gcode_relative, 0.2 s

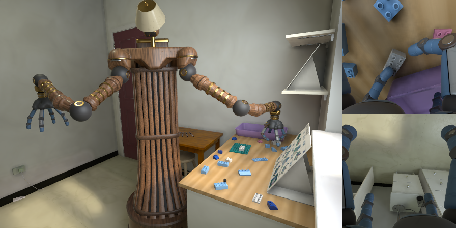R 230 -701 286, 0 0 -100, 98 17 0, 195, tips 0 -110 179, 109 0 179, 0 109 179, -109 0 179. L 109 917 27, 0 0 -100, -34 -94 0, 50, tips 0 37 167, 146 0 158, -2 -33 166, -146 0 157. Base. Camera 1487 -11 566, -98 8 -20, 9 100 -4

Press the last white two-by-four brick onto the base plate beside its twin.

T2 G91 G1 X15.6 Y18.1 Z0.2 A0.0 B0.0 C0.0 S60.7
T2 M100 (middle) 0.5 -1.8 0.4
